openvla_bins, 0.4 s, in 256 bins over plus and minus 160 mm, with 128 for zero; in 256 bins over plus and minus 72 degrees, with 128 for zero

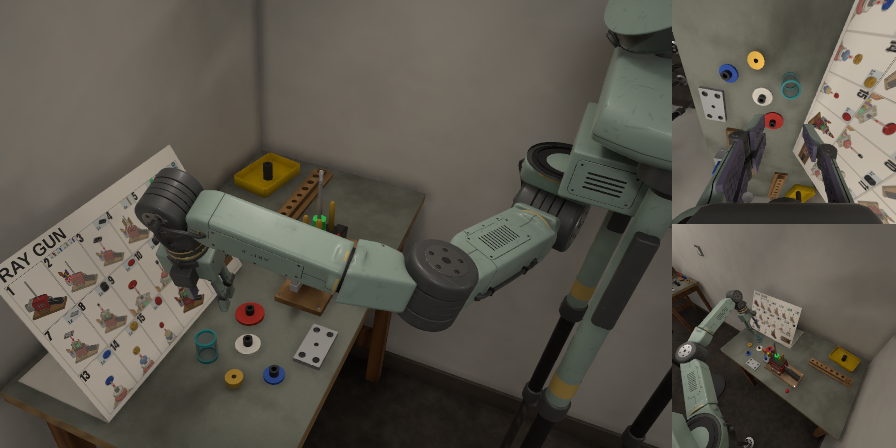R -213 115 895, 1 58 81, -98 -15 12, 48. Base. Camera 1571, 6 -79 -61

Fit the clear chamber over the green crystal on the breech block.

116 172 148 128 128 129 102 128 128 128
